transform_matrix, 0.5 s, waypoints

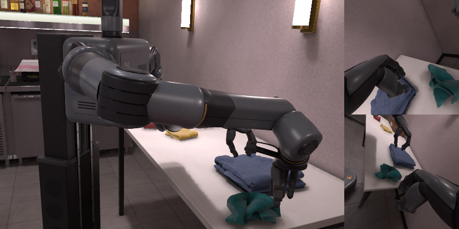R 573 -138 987, -1 0 -100, 4 100 0, 30, tips 17 23 124, 26 70 125, 6 70 125, -15 70 121. L 466 135 988, 20 6 -98, -94 -26 -21, 26, tips 17 -26 124, 25 -68 125, 6 -68 125, -14 -68 121. Base. Camera 506 -885 1367, -27 93 -25, 96 29 4
right matrix: -0.999 0.041 -0.006 0.573 0.041 0.999 -0.002 -0.138 0.006 -0.002 -1.000 0.987; gripper: 0.030; thumb: 0.017 0.023 0.124; index: 0.026 0.070 0.125; middle: 0.006 0.070 0.125; ring: -0.015 0.070 0.121
left matrix: 0.272 -0.942 0.198 0.466 -0.962 -0.265 0.062 0.135 -0.006 -0.207 -0.978 0.988; gripper: 0.026; thumb: 0.017 -0.026 0.124; index: 0.025 -0.068 0.125; middle: 0.006 -0.068 0.125; ring: -0.014 -0.068 0.121
base: 0.000 0.000 0.000

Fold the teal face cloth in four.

right thumb: 0.017 0.024 0.124
left matrix: 0.401 -0.833 0.380 0.400 -0.878 -0.468 -0.100 0.080 0.261 -0.294 -0.920 0.957; gripper: 0.023; thumb: 0.017 -0.027 0.124; index: 0.025 -0.066 0.125; middle: 0.006 -0.066 0.125; ring: -0.014 -0.066 0.121
